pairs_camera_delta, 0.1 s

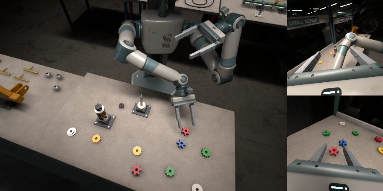R 246 167 851, 16 99 4, -98 16 -11, 71. L 191 -230 702, -90 44 1, -37 -78 51, 128. Base. Camera 872, 0 -56 -83

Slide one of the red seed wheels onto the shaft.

R: position x=+1 y=+4 z=+2 | L: position x=+0 y=+0 z=+0 rotation rx=-0.1 ry=+0.0 rz=+0.0 | base forward=+0 left=+0 turn_left=+0.0
